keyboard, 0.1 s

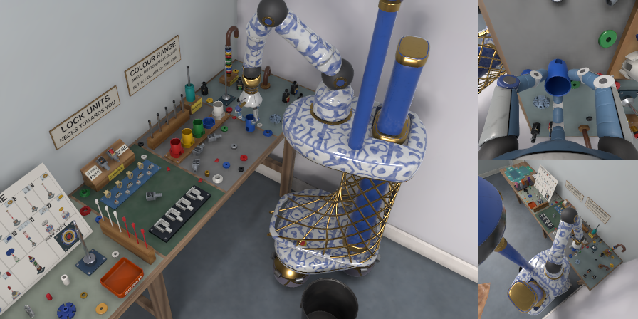R 44 1305 1494, -1 100 0, -43 -1 90, 37, tips 0 -27 146, 22 13 146, -24 13 146. Base. Camera 1376, 0 72 69, 100 0 0

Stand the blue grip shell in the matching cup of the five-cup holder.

> a10 r9 w1 q5 x15
